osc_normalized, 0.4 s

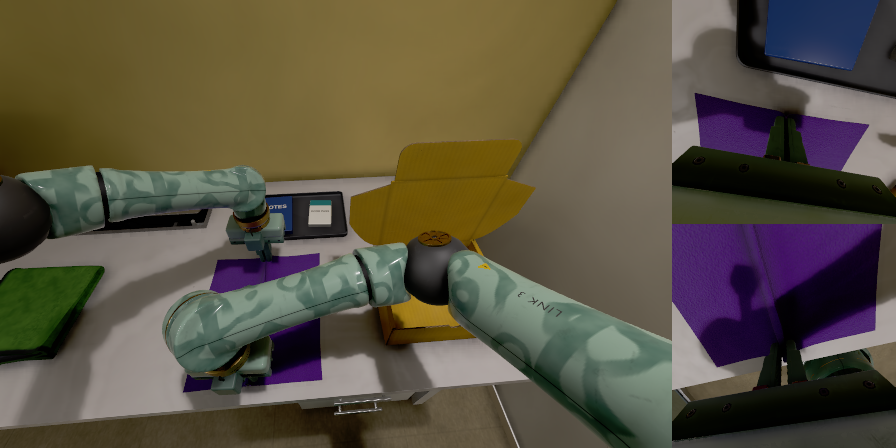R 307 135 27, 0 0 -100, -5 -100 0, 9. L 558 127 26, -1 0 -100, -4 -100 0, 3. Base. Head -5 48. Camera 175 -7 548, 67 -6 -74, -9 -100 0

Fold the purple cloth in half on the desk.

[-0.001, 0.005, 0.074, 0.000, 0.000, 0.000, 0.92, 0.004, 0.010, 0.075, 0.000, 0.000, 0.000, 0.89, 0.000, 0.000, 0.000, 0.000, 0.000]
